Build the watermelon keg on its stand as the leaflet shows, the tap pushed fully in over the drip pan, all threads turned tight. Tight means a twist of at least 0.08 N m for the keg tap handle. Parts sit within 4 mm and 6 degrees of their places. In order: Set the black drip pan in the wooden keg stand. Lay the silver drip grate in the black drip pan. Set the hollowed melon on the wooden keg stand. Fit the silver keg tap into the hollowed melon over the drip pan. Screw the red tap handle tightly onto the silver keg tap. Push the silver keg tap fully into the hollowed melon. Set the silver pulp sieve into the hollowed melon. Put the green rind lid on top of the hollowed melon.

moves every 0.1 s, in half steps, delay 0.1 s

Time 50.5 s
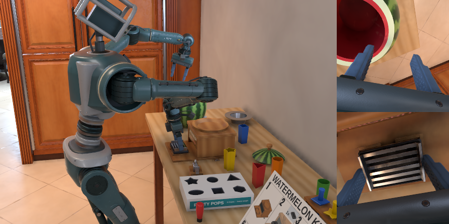C519 R511683645518598504518500402091e533598582 L509626743475597509409474532060e449564724

R500504500500500500519
hold
hold
hold
hold
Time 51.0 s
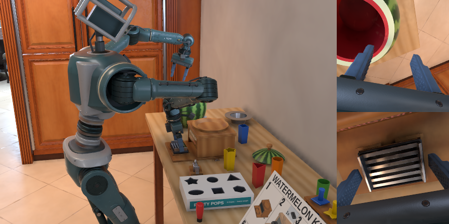C519 R511684645518598503518500402110e533598583 L509627743475596509409474532060e449564724

hold
R500484500
R500456500
R497430487499514502497
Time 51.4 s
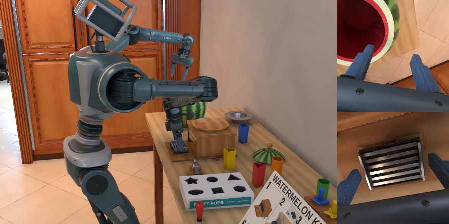C519 R511681645518598504518500402110e533598582 L509626743475597509409474532060e449564724

R492418462501542504500
R488416440502562507497
R486418432502570507500
R490426426500570506497
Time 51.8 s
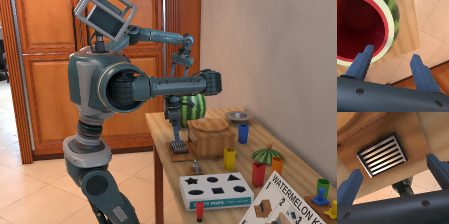C519 R509664636515599500487502401104e536589575 L509626743475597509409474532060e449564724

R494436417500570506500
R509454407498572506497e504472405
R531478405499570504500
R550500410497570503497
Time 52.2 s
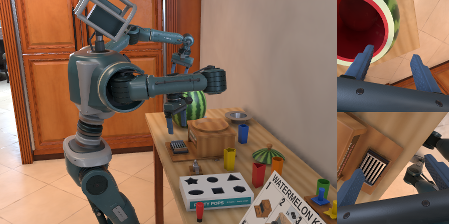C519 R510652618510599495440502420098e537583558 L509626743475597509409474533060e449563724

R561514415495570503500
R566524421496570501497
R565534425494570498500
R553552436494570498497
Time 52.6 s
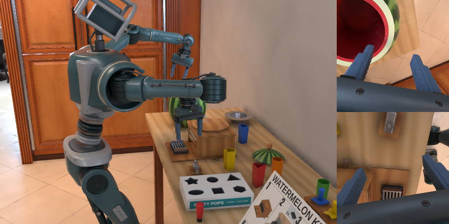C519 R522656601504599489409499459092e534584537 L509627743475597509409474532060e449563725

R533574455492568498500
R515570475494554498497e499524496
R505540491e501512502
R500508500499506498497
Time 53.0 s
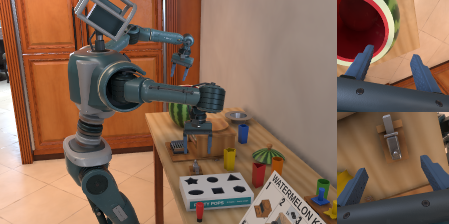C519 R528669592499599484400499501086e532590530 L509627743475596509409474532060e449563725

hold
R500498500500500500497
R501504498500498500463
R493520488500494500500
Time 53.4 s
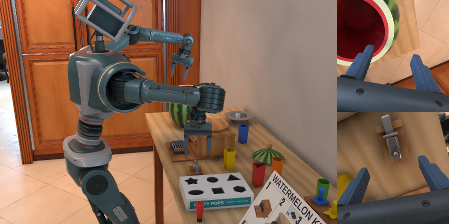C519 R528669592500599484400500502075e532591530 L509626743475597509409474532060e449563724

R484536477501490498500
R487544480501492498500
R494542490
R500542500
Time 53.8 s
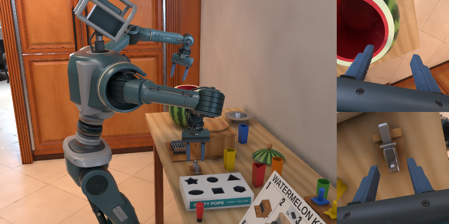C519 R526677588502599484400501496046e531595528 L509626743475597509409474532060e449564724

R501538502
R500524500
hold
hold
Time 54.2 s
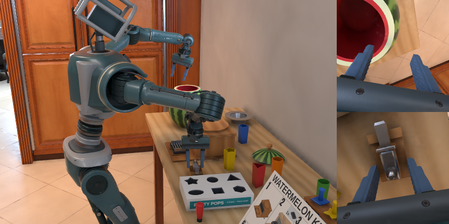C519 R526683589502599484400501496046e531597530 L509626743475596509409474532060e449564724

R500498500502500501460
R500500500502500501460
R500500500500500500460
hold
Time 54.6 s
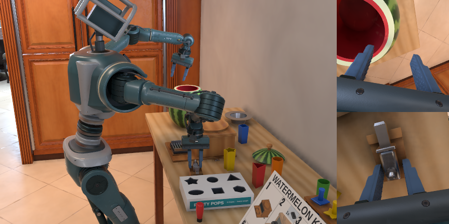C519 R526683589501599485400501496027e531597529 L509626743475597509409474532060e449564724

hold
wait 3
R500488500 L511514491
R500472500 L520524481
R502446501 L518520482
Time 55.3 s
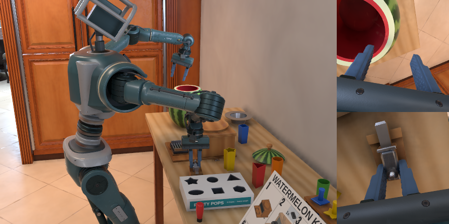C519 R526682589501599484400501496021e531597529 L509627743475597509409474532060e450564724

R502424501500494500500e496460484
R502414501503472503500e493454479 L500500500
R499416502505450504500
R501420502507436504500
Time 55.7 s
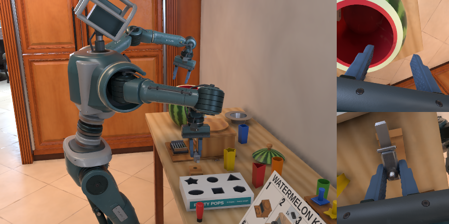C519 R526668589502599486401500488021e530590526 L512630740475597509409474533060e452565723

R501422502506434502500
R501420502506434500500
R501424502504438499500
R502454501502460501500
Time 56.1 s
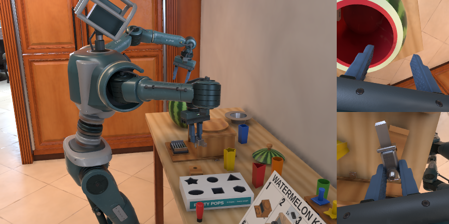C519 R527651589506600492416501445021e527583520 L512630740475596509409474532060e452565723

hold
R500498500
hold
L496504501
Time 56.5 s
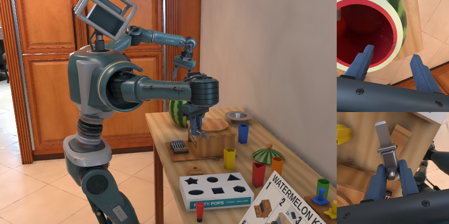C519 R527645589507600494427501431021e525581518 L512630740475596509409474532060e452565723

L482528503e482520518
L467552505502500501500e469530529
Re499492502 L469558506
L480548505
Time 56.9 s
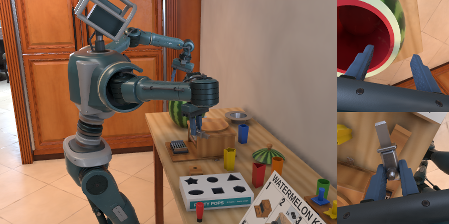C519 R527645589507600494427501431021e525581518 L507637741475596509409473532060e448569728

L487544503
L489544503e490532514
L488544505
L488544505
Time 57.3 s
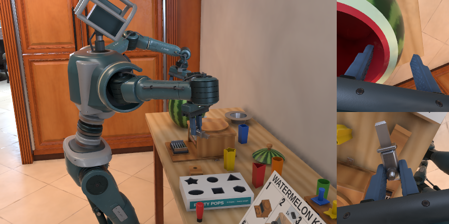C519 R527645589507600494427501431021e525580518 L505645741475596510409473533060e447573729

L488542505
L491540504
L493526502
L498510501
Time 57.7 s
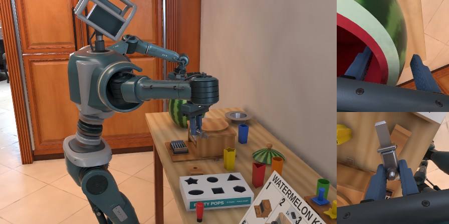C519 R527645589507600494427501431021e525580518 L502654743475596510409473532060e445577731

L500500500
L500500500500500500460
L500500500500500500460
L500500500500500500460
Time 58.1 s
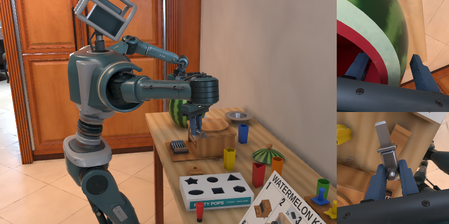C519 R527645589507600494427501431021e525580518 L502655743475596510409473533055e445578731

L500500500500500500460
L500500500500500500463
hold
hold
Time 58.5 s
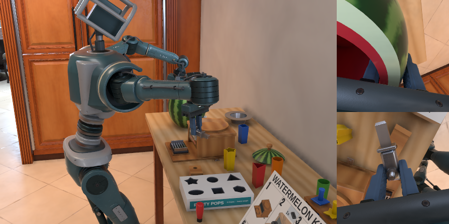C519 R527645589507600494427501431021e525580518 L502655743473596510410472533028e446578731

hold
R496500515501484498500 L504490499
R489500530502470499500 L504474499
R485498537502462499500 L506440500
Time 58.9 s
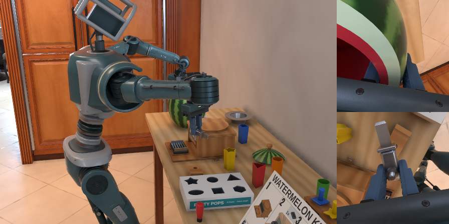C519 R526645590507600495430501429021e526580519 L501655743471595510410469532027e447578730

R483496532502462499500 L507406498497502489500
R483496531503462497500 L512398493496514484500
R483498532503462497500 L517402490494528484500
R484500535502462499500 L520418487496536486500
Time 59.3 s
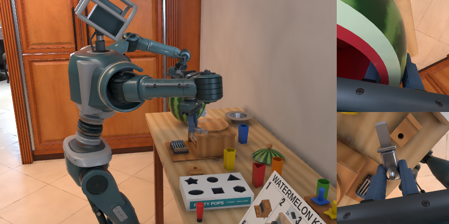C519 R524645598510600498452503412021e529580526 L502643743470595512412468535026e446573730

R484500533502462499500 L526428482495538488500
R484498533503462497500 L528438475495538488500
R484496533502462494500 L531440471493536488500
R484498533502464494500e511490536 L531442471491536487500
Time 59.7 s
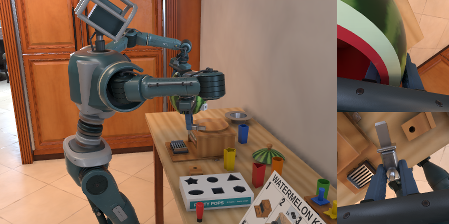C519 R521645606511599502478505403021e532579532 L506631740474595520426468558026e446567728

R484498535502464494500 L533442472491536489500
R484498533502464494500 L531442471491536489500
R484496533502462494500 L531442471490536491500e500480492
R484496533502462494500 L531442469490536491500e500480492
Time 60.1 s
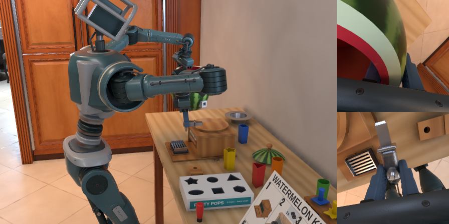C519 R518645614514599506504505400021e534578540 L512623736481595525444469576026e448564726

R485498531502466494500 L530444469490534491500e500482492
R490498520501478496500 L530442469490536493500e501482490
L530442469487536494500e501484490
L530442467487536494500e503486490
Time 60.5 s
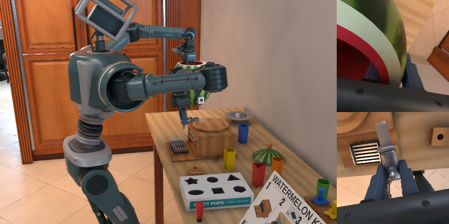C519 R516645620515598510527505404021e535578546 L518615731488595529466469589026e450560723

L526446468489532495500e503486490
R497500497 L515460477489520495500e500490494
L504474487e496496501
Le495500505
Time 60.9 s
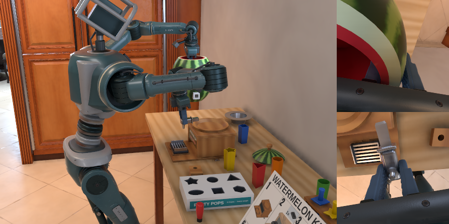C519 R516645620515598510528505404021e535577546 L524607726495595530488469594026e452557720

hold
L498486493488500499500
hold
R497498497
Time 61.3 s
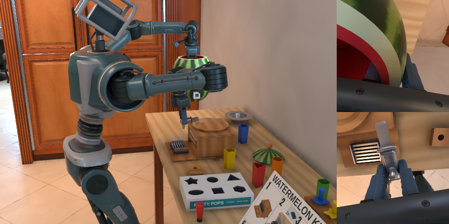C519 R516645620515598510528505404021e535577546 L524607726496595530487469594026e452557720

R495496496
hold
hold
R499498498
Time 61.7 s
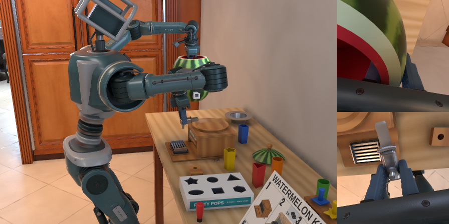C519 R515644620515598510528505404021e535577546 L524607726495595530487469594026e452557720

hold
B500502497
B499506488
B497513474
B496520460
B495526448
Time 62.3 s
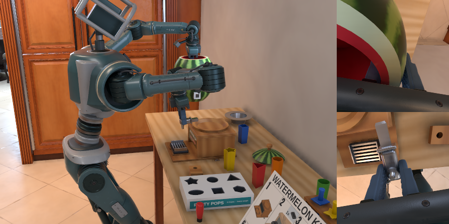C519 R514644619516598509524505403021e532577544 L527607725496595531490469595026e454557721

B494531439
B493534432
B494536428
B494536428
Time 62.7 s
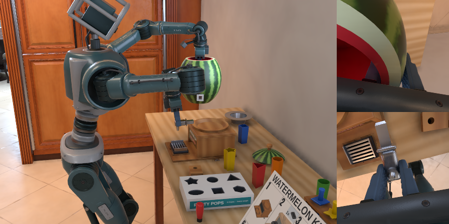C519 R508644613517598507508506400021e513577537 L538607716501595531506469595026e466557724

B494535430
B494533434
B495529443
B496524452
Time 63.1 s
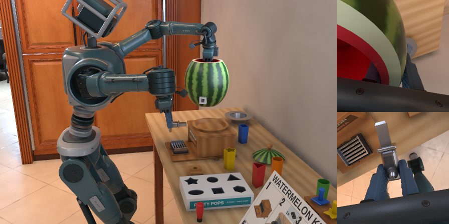C519 R500644609518598503488505401021e490577533 L550607703508595530525469592026e482557726

B497517465
B498510479
hold
hold
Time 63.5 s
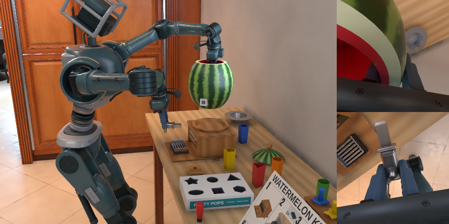C519 R496644607518598501477505403021e477577533 L556607695511595529535469588026e490557725

hold
hold
hold
L504488476500516500500
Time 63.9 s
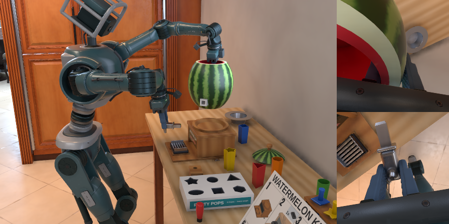C519 R496644607518598501477505403021e477577533 L556607695511595529535469588026e490557725

L511494454502532500500
L515498436497540503500
L513496437489540505500
L514494439485538508500
